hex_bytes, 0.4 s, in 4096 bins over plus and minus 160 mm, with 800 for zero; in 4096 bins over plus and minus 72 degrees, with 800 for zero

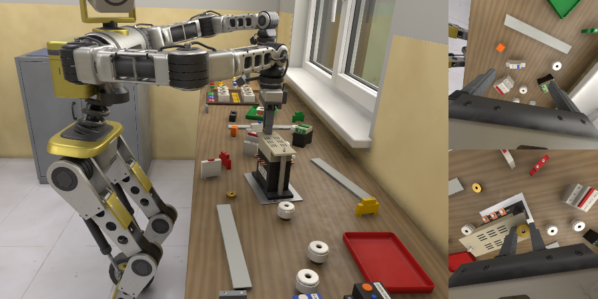R 136 344 980, 0 100 0, -4 0 100, 26. L 153 276 1321, 0 100 0, 98 0 22, 110. Base. Camera 502, 1 39 92, 100 -3 0

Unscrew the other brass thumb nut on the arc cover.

8008008008007FF634FEC800800800800800800000800800800
